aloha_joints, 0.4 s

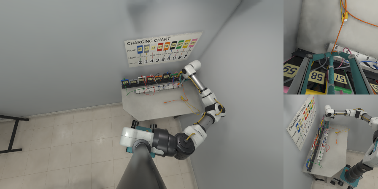R joints 65 46 -66 91 72 -93 -59, 633 -297 82, 3 2 -100, -17 98 2, 0, tips 0 -4 200, 6 5 201, -2 4 200. Torso joints 429. Base. Camera 39 2 1078, 35 8 -93, 20 -98 -1
[1.128, 0.798, -1.150, 1.588, 1.255, -1.622, -1.034, 0.00, 0.000, -0.004, 0.200, 0.006, 0.005, 0.201, -0.002, 0.004, 0.200, 0.429, 0.000, 0.000, 0.000]

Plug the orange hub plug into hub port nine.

[1.128, 0.800, -1.150, 1.583, 1.257, -1.620, -1.049, 0.09, 0.000, 0.012, 0.194, -0.013, -0.007, 0.192, 0.014, -0.008, 0.192, 0.429, 0.000, 0.000, 0.000]
